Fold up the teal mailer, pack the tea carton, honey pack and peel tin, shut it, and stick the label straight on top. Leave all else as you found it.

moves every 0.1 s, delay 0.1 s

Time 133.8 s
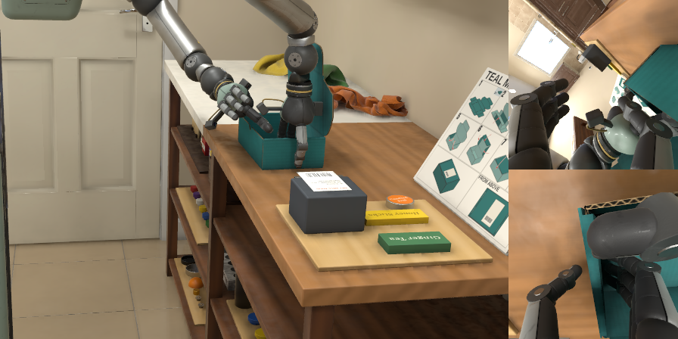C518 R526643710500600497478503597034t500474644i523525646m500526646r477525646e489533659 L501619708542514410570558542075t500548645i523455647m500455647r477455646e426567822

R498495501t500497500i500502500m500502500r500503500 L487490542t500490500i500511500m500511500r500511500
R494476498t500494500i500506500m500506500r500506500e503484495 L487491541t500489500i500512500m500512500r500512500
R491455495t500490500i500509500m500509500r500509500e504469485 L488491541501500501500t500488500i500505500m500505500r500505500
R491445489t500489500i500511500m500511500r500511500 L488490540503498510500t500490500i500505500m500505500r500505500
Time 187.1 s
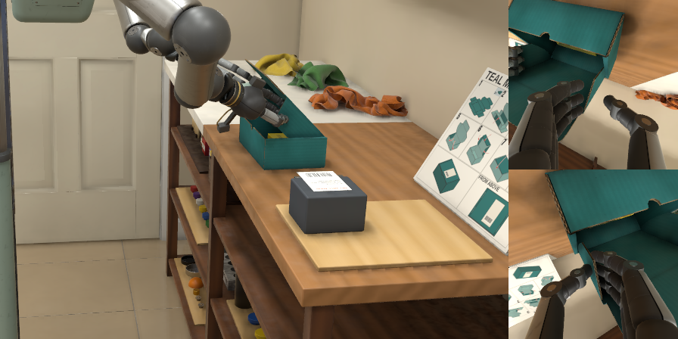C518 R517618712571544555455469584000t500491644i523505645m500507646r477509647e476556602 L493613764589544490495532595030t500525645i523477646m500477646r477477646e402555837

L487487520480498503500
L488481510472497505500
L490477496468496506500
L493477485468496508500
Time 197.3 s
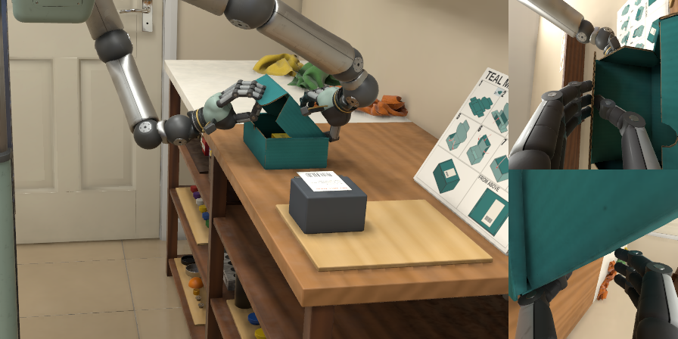C518 R540625735469551580464416540064t500458645i523540647m500540647r477540647e495546647 L504612729584453472552584515000t500508643i523492646m500493646r477494646e407597791

R500499499500502502500 L506502502499501503500t500499500i500501500m500501500r500501500e499499502
R502500499500503502500 L507502503499502503500t500501500i500499500m500499500r500500499e497500502
R502499499500503501500t500502499 L506502502499502504500t500499499m500501499r500501499e498499504
R500499499 L505501502498501506500t500500499m500501499r500502499
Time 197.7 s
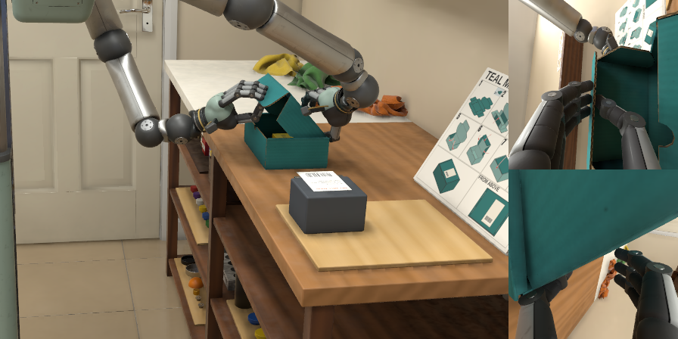C518 R541625734470550581466415540064t500459645i523540647m500540647r477540647e494547647 L506613730584455471550586513000t500509644i523491646m500491647r477491647e406597792

L503501501498500508500t500499499
L501503500497500511500t500503500i500497500m500499499r500501499
L501504500496500513500t500502500i500498500m500500499r500503499
Rt500501500 L501504500495500515500t500506500i500495500m500496499r500500498
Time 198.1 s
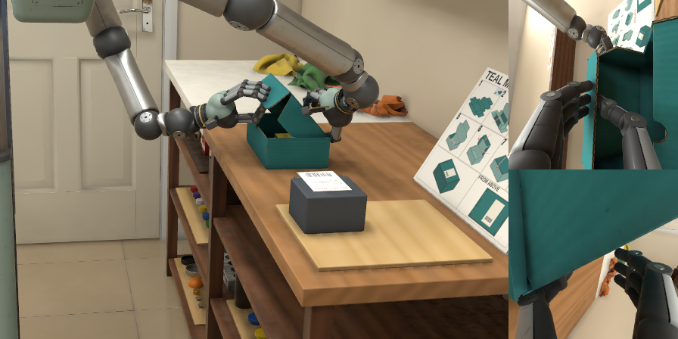C518 R541625734471550581467415541063t500459645i523540647m500540647r477540647e494547646 L507614730589464472540591510003t500510644i523490646m500489647r477487647e404595796

L500503500495501518500t500503500i500498500m500499499r500503498
L498504499494501520500t500506501i500495501m500495500r500502498
L497505499493500522500t500508501i500493501m500493501r500500498
R497499500499498498500 L497507498493500523500t500511501i500492500m500492501r500501497e499488519
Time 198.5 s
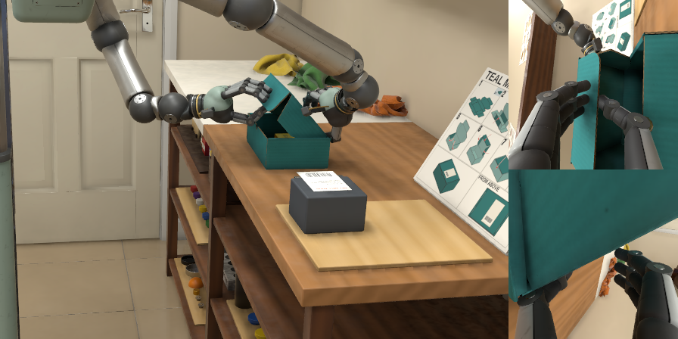C518 R541625734471550581467415541064t500459645i523540647m500540647r477540647e494547646 L506616730595486473516599504010t500514644i523487646m500486646r477478648e402592804

R496500499499496495500 L497507498493501524500t500508501i500494500
R495500500498494494500 L495508498492501527500r500510497
R494501500497494493500 L493507498492501528500i500498500r500511497
R494501500497495492500i500499500 L493508498494500520500r500511498
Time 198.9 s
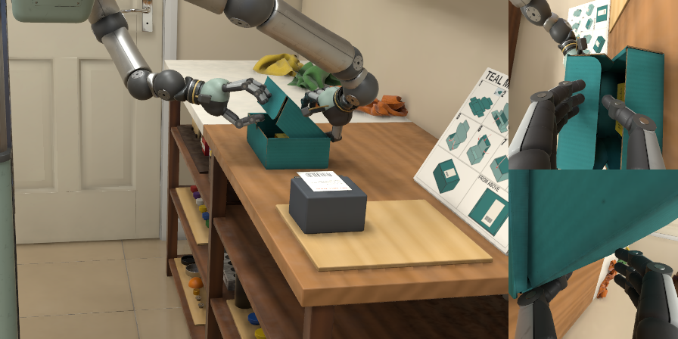C518 R541626734470554579459418540064t500459645i523541647m500540647r477540647e495545647 L504619729595518473480598495027t500523645i523479647m500479647r477472646e401587812

R494501499497495493500 L494509499497500511500r500508499
R494501499497495493500i500498500m500499500r500499500 L495512498
R494501500497495492500 L495513498r500501501
R494502500497496491500 L495515498r500499502e501502497
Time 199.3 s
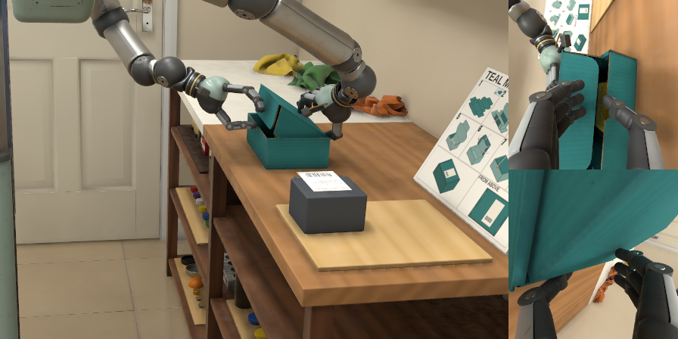C518 R540626734471560574448425540063t500459645i523541647m500540647r477540647e496541646 L501624729589535472461592490028t500524645i523478647m500478647r477484644e400585815

R494502499496496492500i500498500m500499500r500499500 L495513498r500497503
R495502499496496492500t500503500 L492508497r500495503
R495503499496497492500t500506500i500497500m500497500r500497500 L488502496r500494503
R495503499497498493500 L481497494r500493502
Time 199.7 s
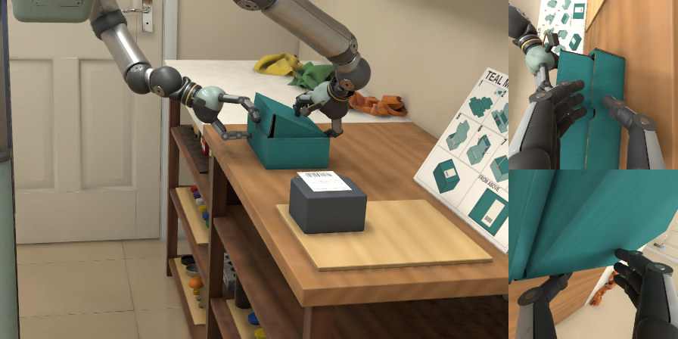C518 R539627734474567569437434541062t500460645i523541646m500539647r477539647e497536645 L498630728589535472461591490028t500524645i523478647m500478647r477484645e399586814

R495503499498498494500t500505500i500495500m500497500r500497500 L474495492r500497500
R495503499497498494500i500494500m500497500e501493502 L472494492
R495504499497498494500r500498500e501491503 L475494492
R496504500497498492500t500501500m500499500r500499500e501492502 L484496495
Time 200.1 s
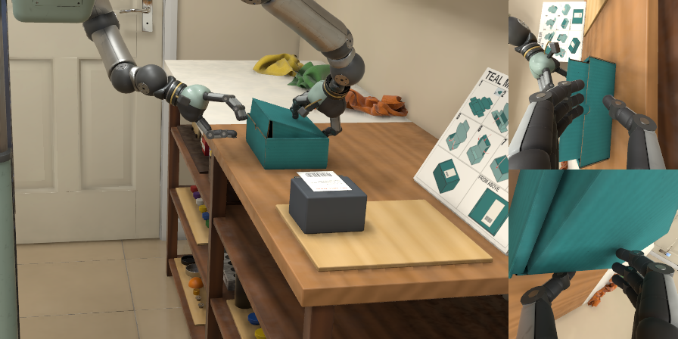C518 R538627734478572566431441542055t500464645i523542646m500536647r477537647e498533644 L488628726589536471460591490028t500524645i523478647m500478647r477478647e393587814

R496504500496498491500t500499500i500495500m500501500
R496505499496499491500t500497500r500501500
R496505499496499491500t500498500i500494500
R496504499496499491500t500498500i500493500
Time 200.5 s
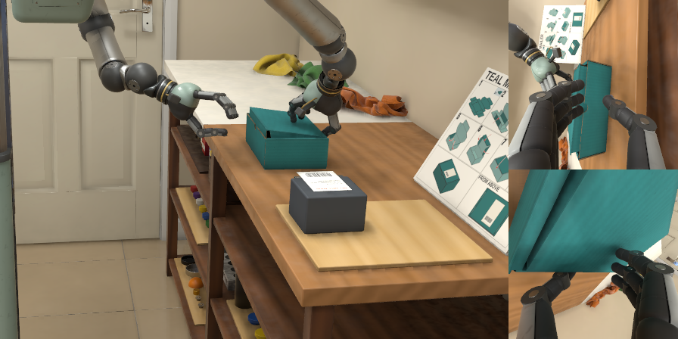C518 R537628735485577562424451543054t500464645i523541646m500536647r477536647e498529644 L484627725589535471461591490028t500524645i523478647m500478647r477478647e391588813

R497503499496500492500i500492500
R498502499497500495500i500492500
Ri500492500
Ri500491500
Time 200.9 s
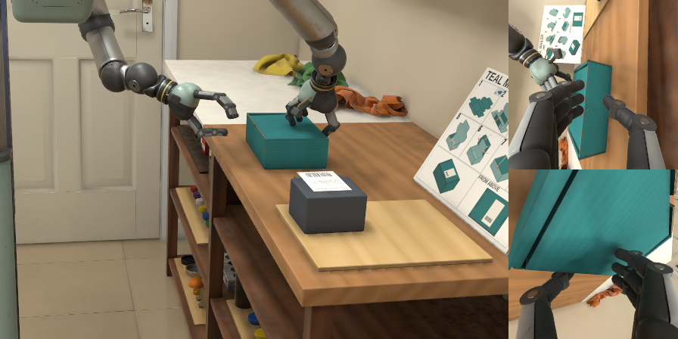C518 R536629735493581558419461545056t500462645i523540646m500536647r477536647e499526644 L484627725589535471461591490028t500524645i523478647m500478647r477478647e391588813

Ri500491500
Ri500490500
Ri500489500
R499501498t500502500i500494500m500498500r500498500 L499496499499500501500t500497500i500502500m500502500r500502500
R500490498t500505500i500494500m500495500r500495500 L498477500497504509500t500494500i500505500m500505500r500505500e509482519
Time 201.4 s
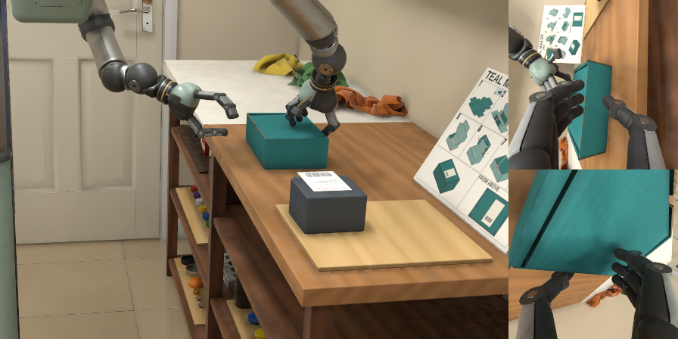C518 R536629735492581558420461544056t500462645i523539647m500536647r477536647e499526644 L484627724589535471460591490028t500524645i523478647m500478647r477478647e391588813

R501478497t500509500i500492500m500491500r500491500 L498459501496507516500i500505500m500505500e519463537
R500475493500503498500t500499500i500491500m500489500r500489500 L505463508496508517500t500494500i500505500m500505500r500505500e529449543
R498481487500506499500t500497500i500490500m500488500r500488500 L513476517497506515500t500494500i500505500m500505500r500505500e535441540
R498485484499508500500i500489500m500494500r500495500 L518485522498505514500t500494500i500505500m500505500r500505500e535440532
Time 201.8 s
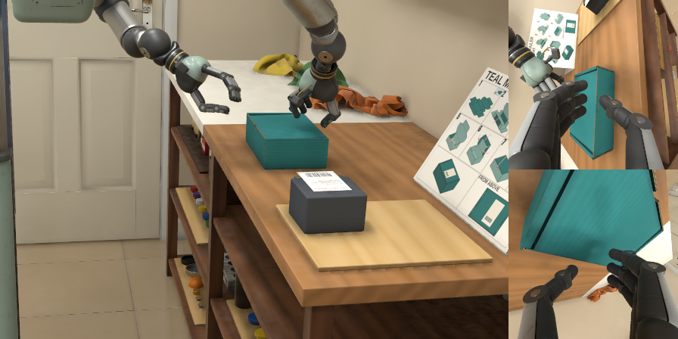C518 R537621732496582557420462547043t500466645i523530647m500527647r477527647e499521640 L486614727577551462442581490016t500518645i523483647m500484647r477483647e399575825

R497488480499513499500i500495500m500495500r500495500 L523490526498506516500t500494500i500505500m500505500r500505500e531446522
R495492476499518498500i500495500r500497500 L527495530498506518500t500494500i500505500m500505500r500505500e527457513
R495493473499522498500t500510499i500497499m500495499r500495499 L530496533498506520500t500494500i500505500m500505500r500505500e528464506
R495493470500526498500t500501500i500499500m500499500r500499500 L534496536498506522500t500494500i500505500m500506500r500505500e532469499
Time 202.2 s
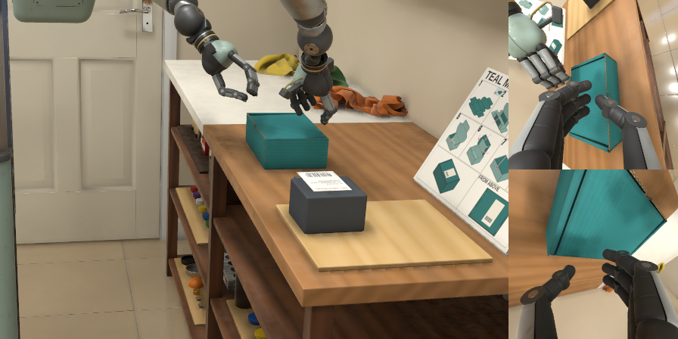C518 R536617723510583555433465565040t500463645i523522647m500521647r477521647e497517628 L497611738560566455424565494004t500511645i523489647m500489647r477489647e412553835

R494494468502528498500t500504500i500498500 L537495539498506523500i500505500m500506500r500505500e538473492
R494495468504527497500t500504500 L538495538498506523500t500497498i500502499m500502499r500502499e543476485
R495495470504525497500t500508500 L536495535498506522500t500489495i500506498m500506497r500506498e547477478
R495496473504523497500t500511500 L531495530499505519500t500492497i500503499m500505498r500503499e548475473
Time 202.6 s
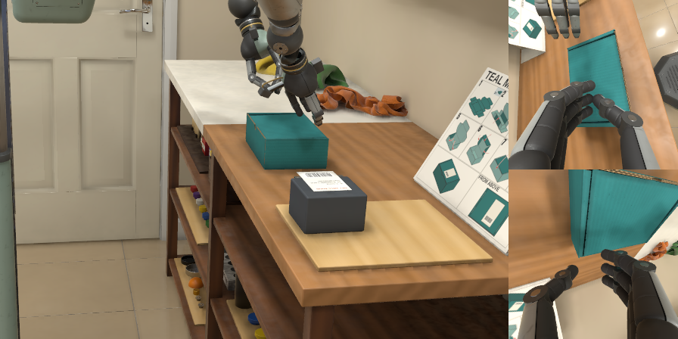C518 R534615710535580549463464585033t500469645i523520647m500520647r477520647e492517613 L514610754531580449407537501000t500508645i523494646m500493647r477494646e427541832

R495497476505520497500t500508498i500495499m500496499r500495499 L527496527500504517500t500496499i500501500m500503499r500501500e547474467
R495496475506521496500t500501500i500501500m500501500r500499500 L519496519500503511500e537482471
R495495471508524495500t500501500i500501500m500501500r500501500 L507497508
R492495469510525494500t500502500i500501500m500500499r500500499 L499499502501500501500
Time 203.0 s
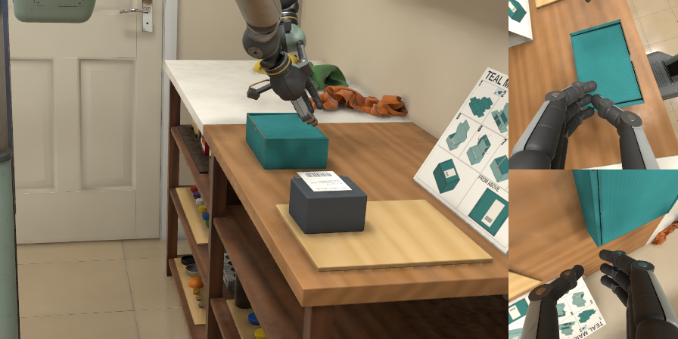C518 R533613698554574540490458590025t500476644i523519646m500519646r477518646e487519603 L524609763511584447402517506000t500506645i523496646m500492647r477496646e444532820

R491495469511524494500t500511497i500495498m500495498r500495498
R491497472511522494500t500500501i500501500m500501500r500501500
R492499477510519494500t500500501i500500501m500501500r500501500e486522484
R493500479510517494500i500503501m500503501r500504501e486527487
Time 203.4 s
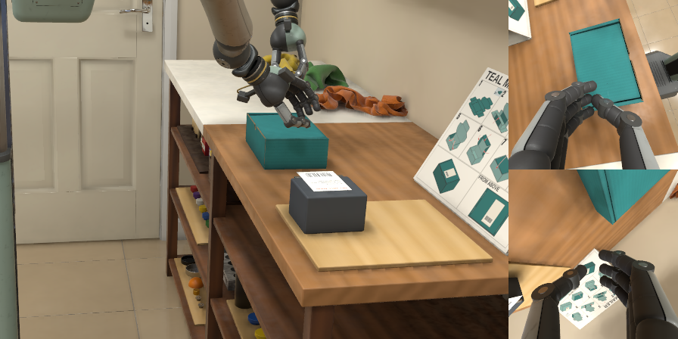C518 R529611685572563529517444581020t500480644i523518646m500518646r477517645e479526593 L524609763511585448402516506000t500506645i523496646m500492647r477496646e445531819

R494499482509514494500r500502501e491525494 Lt500498498
R494499483508512494500e495525501
R494499486507510494500e500524508
R494500487507510494500e503528514
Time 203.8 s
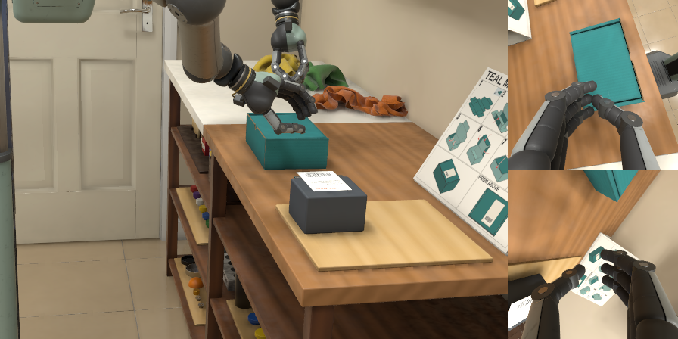C518 R526611677582554520528432568023t500479645i523520647m500520646r477520647e474536589 L524609763511585448402516506000t500506644i523496646m500492647r477496646e445531819

R495499488507509494500e503528516 Lm500503499
R496500490505507495500e501525514
R497499492504506495500e498523510
R496499493505505495500e491526505
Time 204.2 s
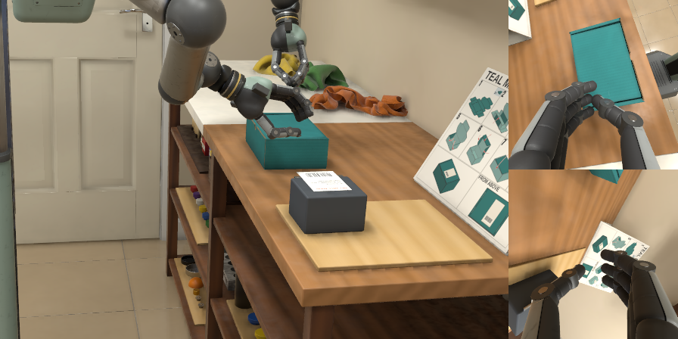C518 R524611672587547514531425558023t500479645i523520647m500520646r477520647e474547593 L524609763511585448402516506000t500506644i523496646m500492647r477496646e445531819

R495499495505505496500e480532497
R496499493505506496500e469537491 L498499500
R496499491505506496500e466534490
R495499489505506495500e463532492
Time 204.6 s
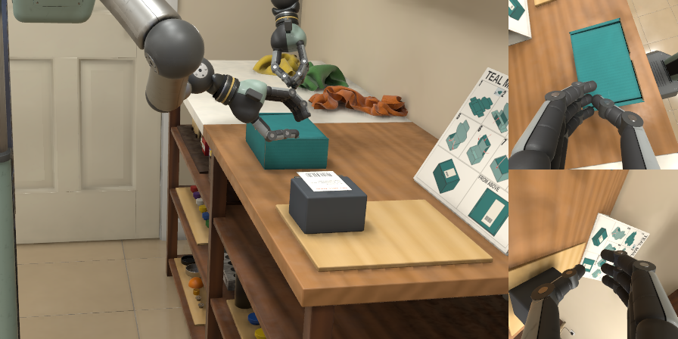C518 R523611668591541509532419549023t500479645i523520647m500520646r477520647e465560592 L524609763511585448402516506000t500506644i523496646m500492647r477496646e445531819

R495499488507507493500e460532494
R494500485509508493500e459530497 Lt500497499
R493500484509509493500e462527499
R492499481512511491500e459526502
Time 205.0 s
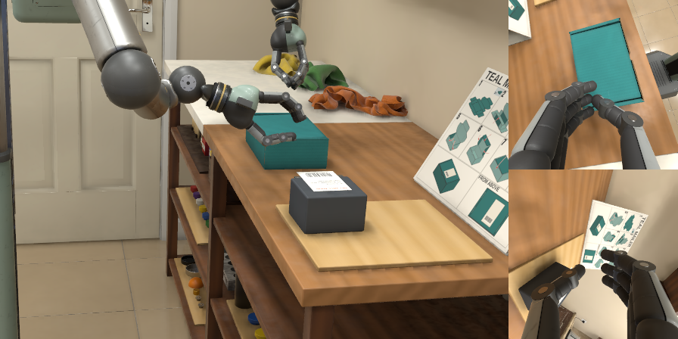C518 R521611662595532503529412537023t500479645i523520647m500520646r477520647e448573589 L524609763511585448402516506000t500506644i523496646m500492647r477496646e445532819

R491500475516513487500e452526504
R489504472519514485500e450525507
R490510472519513484500e454523513
R494518479516511485500e460523519
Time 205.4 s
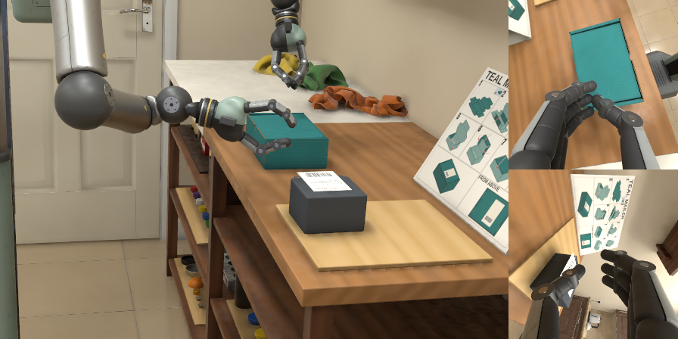C518 R516612649599511488512401506023t500479645i523520647m500520646r477520647e423586593 L524609763511585448402516506000t500506644i523496646m500492647r477496646e445531819

R498526488511507489500e467522524
R501531495506504494500e473519524
R502532498e477515523
R501523499e485510516
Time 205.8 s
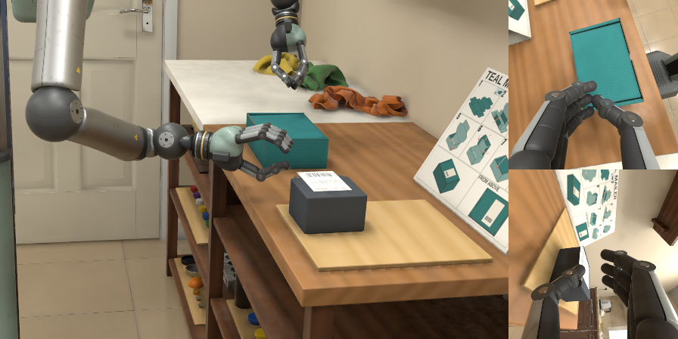C518 R516623646598502481501400495023t500479645i523520647m500520646r477520647e413593601 L524609763511585448402516506000t500506644i523496646m500492647r477496646e445532818

R499510499
hold
hold
R501499500501500500500
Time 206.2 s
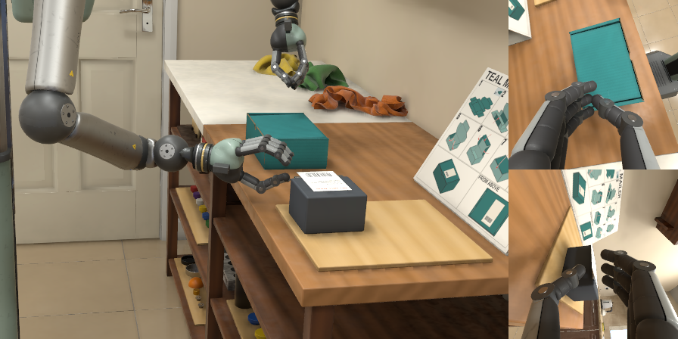C518 R517628645598502481501400495023t500479645i523520647m500520646r477520647e409595605 L524609763511585448402516506000t500506644i523496646m500492647r477496646e445532819

R506499498e499501503
R512499495e498502504
R515500494e502502503
R516500493
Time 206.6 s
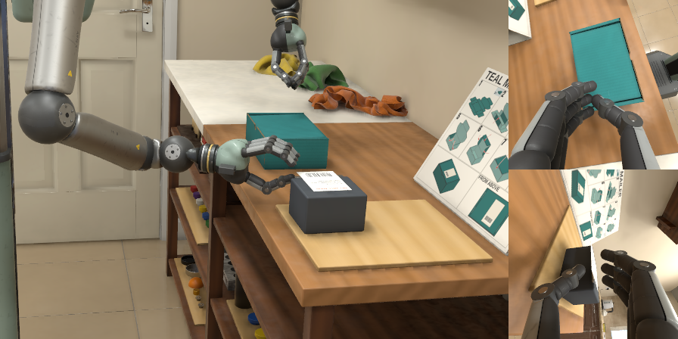C518 R520628644598502481501400494023t500479645i523520647m500520646r477520647e409596606 L524609763511585448402516506000t500506644i523496646m500492647r477496646e445531819

R515499493
R514499494
R508499497
hold
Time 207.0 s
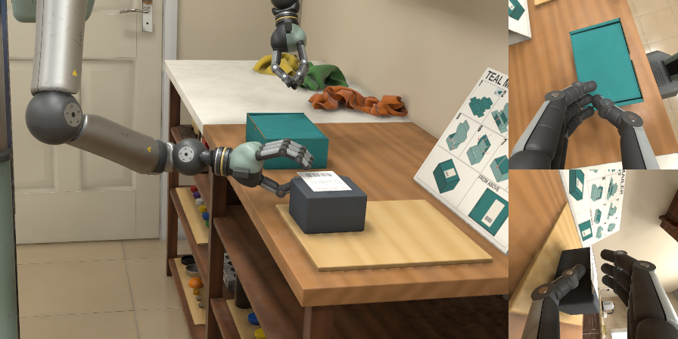C518 R527628641598502481501400494023t500479645i523520647m500520646r477520647e412596605 L524609763511585448402516506000t500506644i523496646m500492647r477496646e445532819

hold
Rt500502500i500498500m500499500r500498500
Rt500505500i500495500m500496500r500495500
hold
Rt500505500i500495500m500496500r500495500
